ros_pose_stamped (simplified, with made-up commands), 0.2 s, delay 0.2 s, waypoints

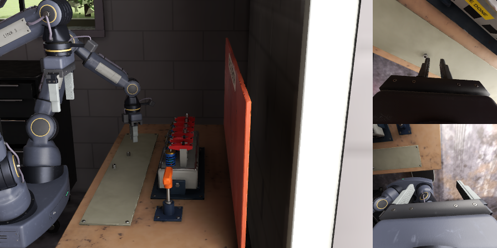R 309 -275 437, 0 0 -100, 0 -100 0, 110. L 379 386 91, 0 0 -100, 43 -90 0, 26. Base. Camera 672 -1368 738, -4 95 -32, 100 4 -1
right_pose: {position: {x: 0.3089, y: -0.2749, z: 0.4368}, orientation: {x: 1.000, y: 0.000, z: -0.001, w: 0.000}}
right_gripper: {position: 0.1100}
left_pose: {position: {x: 0.3789, y: 0.3860, z: 0.0905}, orientation: {x: 0.975, y: 0.221, z: -0.001, w: 0.002}}
left_gripper: {position: 0.0256}
base: {forward: 0.0000, left: 0.0000, turn_left: 0.000}

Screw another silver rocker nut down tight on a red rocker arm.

right_pose: {position: {x: 0.3083, y: -0.2751, z: 0.4371}, orientation: {x: 1.000, y: 0.000, z: -0.001, w: 0.000}}
left_pose: {position: {x: 0.3483, y: 0.4059, z: 0.0510}, orientation: {x: 0.906, y: 0.423, z: 0.000, w: 0.001}}
base: {forward: 0.0009, left: 0.0000, turn_left: 0.000}
